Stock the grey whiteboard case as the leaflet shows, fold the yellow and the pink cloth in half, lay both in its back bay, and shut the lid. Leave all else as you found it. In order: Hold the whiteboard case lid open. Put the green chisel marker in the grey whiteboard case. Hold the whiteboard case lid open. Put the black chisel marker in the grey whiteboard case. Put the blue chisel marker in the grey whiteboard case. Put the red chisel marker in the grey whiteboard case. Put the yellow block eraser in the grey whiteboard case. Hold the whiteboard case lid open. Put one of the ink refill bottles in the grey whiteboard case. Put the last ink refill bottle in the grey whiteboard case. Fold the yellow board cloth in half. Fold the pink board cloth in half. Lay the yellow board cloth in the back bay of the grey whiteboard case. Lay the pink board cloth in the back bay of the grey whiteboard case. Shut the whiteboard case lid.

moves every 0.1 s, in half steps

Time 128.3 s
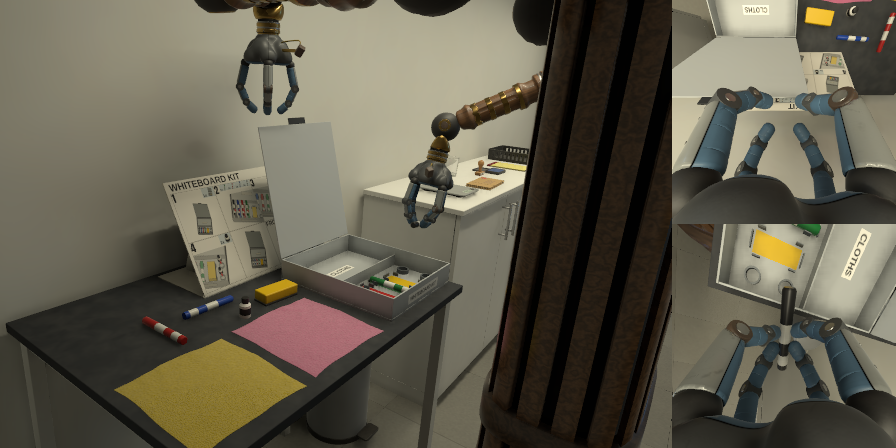C517 R569606598480596483457507590019t500481678i525501678m503519677r479498678e670487581 L457529586500600500514500401050t500535679i535500679m500465679r465500679e448468481

R490500454486534501500t501508496e509518489
R487500455487534499500t501508496
R485498454487536499500t501508496
R483498455487534499500t501508496
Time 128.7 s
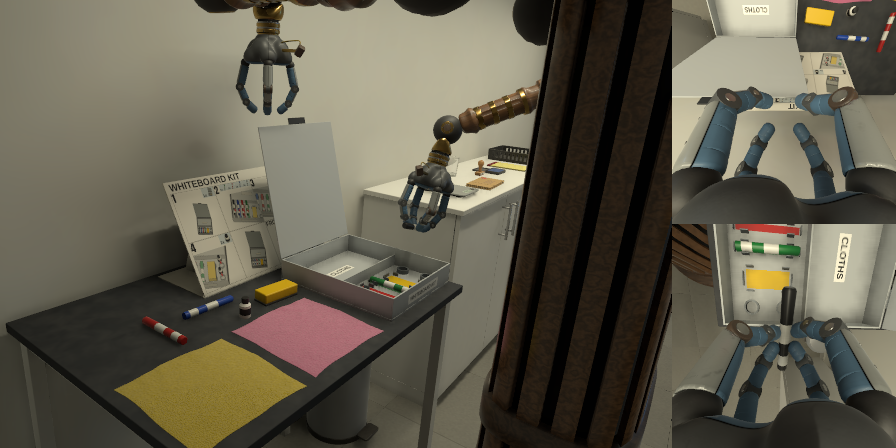C517 R566606588475595479483517597019t500481678i525501678m503519677r479498678e672490578 L457529586500600500514500401050t500535679i535500679m500465679r465500679e448468481

R481498454485534498500t501508496
R479498453485534498500t501508496
R476498453485534498500t501508496
R475498452485534498500t501508496i493495497e493526496
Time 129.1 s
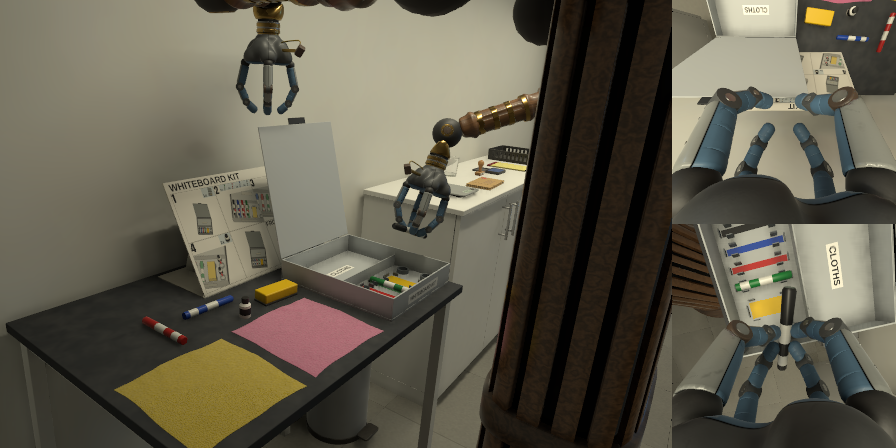C517 R560606578471593475509528596019t500481678i525501678m503519677r479498678e674496575 L457529586500600500514500401050t500535679i535500679m500465679r465500679e448468481

R475500452485534498500t501508496
R475500452483532497500t501508496
R475498452484532495500t501508496r504505498e490512506
R475498452484532495500t501508496e483496518
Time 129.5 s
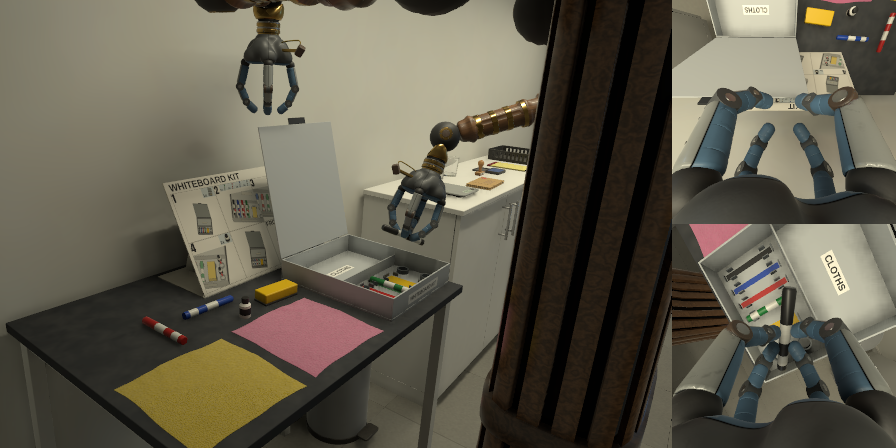C517 R555606568467590472533538586019t500481678i525501678m503519677r479498678e673501574 L457529586500600500514500401050t500535679i535500679m500465679r465500679e448468481

R475498452483532497500t501508496e488506509
R475498452481532496500t501508496
R473498451481532496500t501508496
R475498452482532494500t501508496e486514508
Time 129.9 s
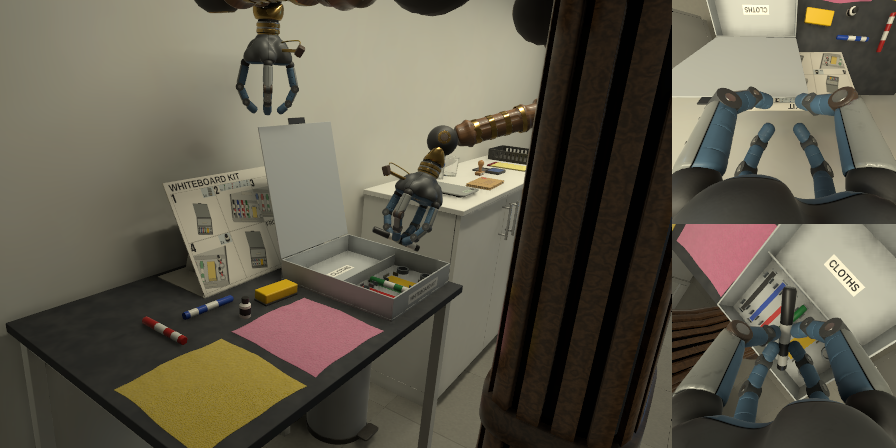C517 R549606558463587469554548569019t500481678i525501678m503519677r479498678e672505574 L457529586500600500514500401050t500535679i535500679m500465679r465500679e449468481

R475498452482532494500t501508496e482504515
R475498452481532493500t501508496e487520502 L499498497
R475500452480532495500t501508496e495540485
R478500452481530493500t501508496
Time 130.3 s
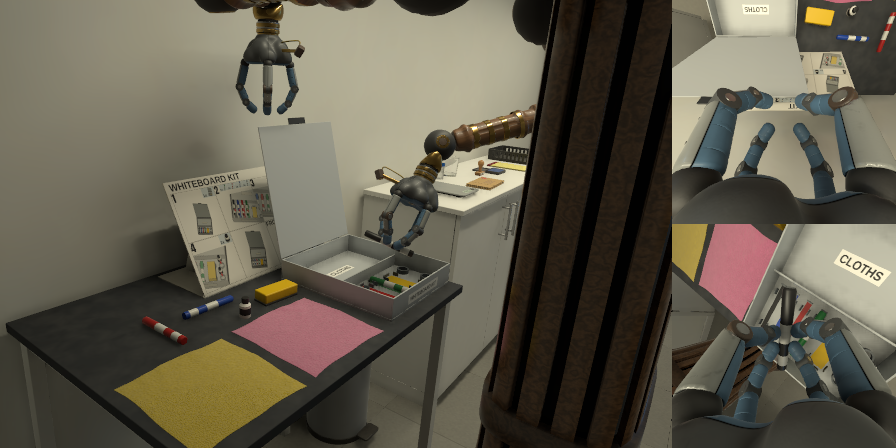C517 R543606549459585465571553546019t500481678i525501678m503519677r479498678e670509574 L457529586500600500514500401050t500535679i535500679m500465679r465500679e449468481

R476500451481530493500t501508496
R471504450481530493500t501508496
R471514450481530493500t501508496
R471532448481530493500t501508496
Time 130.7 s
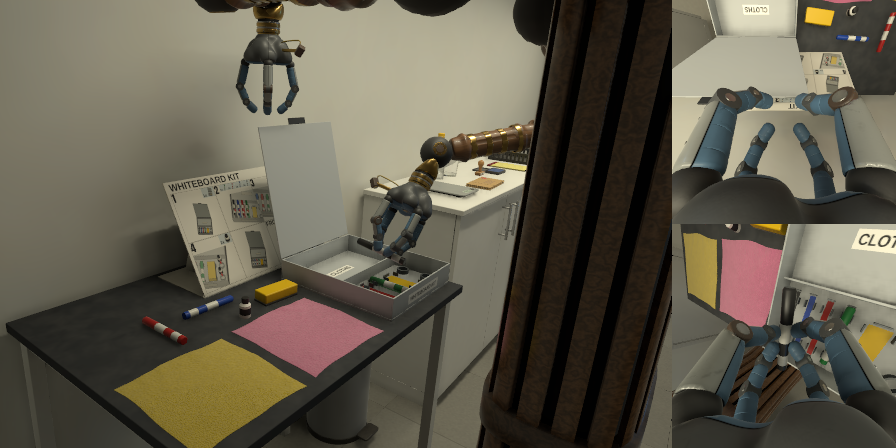C517 R537609538456582463582554521019t500481678i525501678m503519677r479498678e668521568 L457529586500600500514500401050t500535679i535500679m500465679r465500679e449468481

R469552447481526493500t501508496
R473572456489516496500t501508496
R482584468497508498500t501508496e468554479
R489572479t501508496
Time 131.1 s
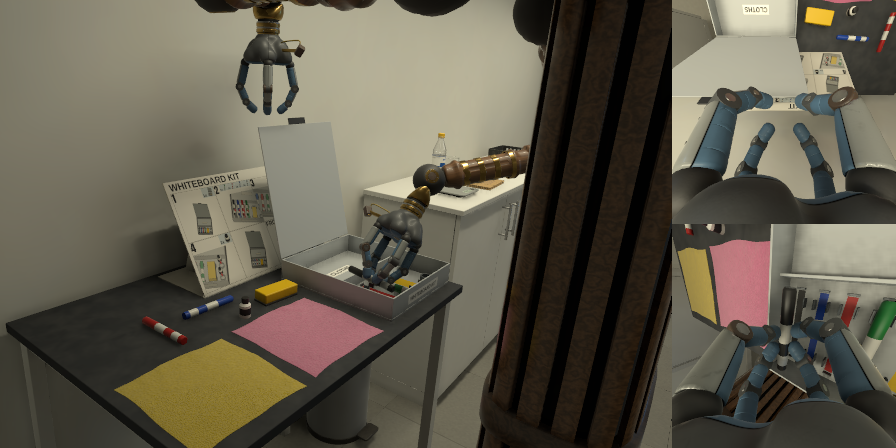C517 R531625530454580461585552507019t500481678i525501678m503519677r479498678e663535561 L457529586500600500514500401050t500535679i535500679m500465679r465500679e449468481

R494548487500500500500t501508496
R498522492t501508496
R500506496t501508496
Rt501508496
Rt501508496
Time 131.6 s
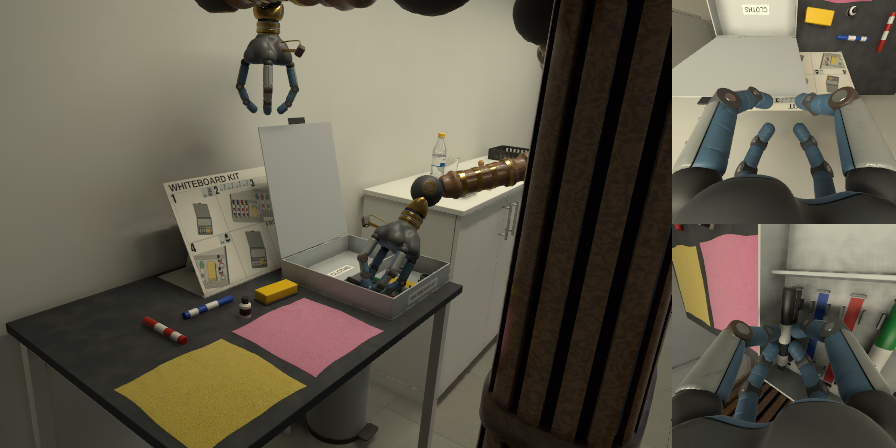C517 R531630529454580461585552507019t500481678i525501678m503519677r479498678e661538560 L457529586500600500514500401050t500535679i535500679m500465679r465500679e449468481

Rt501508496
R500500493502498504500t501508496
R499500490506496506500t501508496
R498500487508494507500t501508496
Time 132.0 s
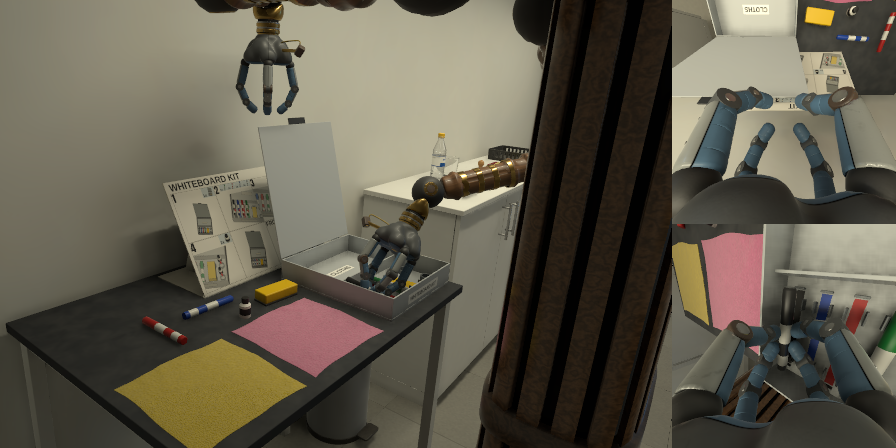C517 R530630528453580462583555511019t500481678i525501678m503519677r479498678e662538559 L457529586500600500514500401050t500535679i535500679m500465679r465500679e449468481

R499500490505494508500t501508496
R500502493502496504500t501508496
R500506496t501508496
R500512496t501508496
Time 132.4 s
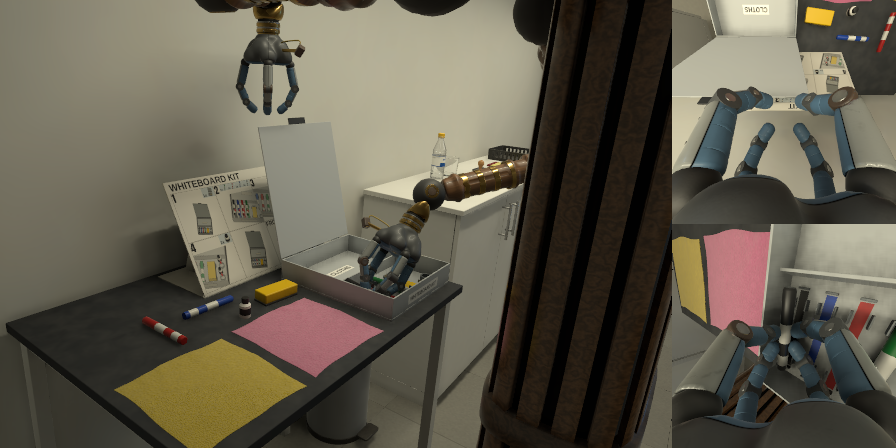C517 R530631527452579462581556514019t500481678i525501678m503519677r479498678e662539559 L457529586500600500514500401050t500535679i535500679m500465679r465500679e449468481

R502514497t501508496
R503510495t501508495
R503502495t501508495
R505500496t501508495
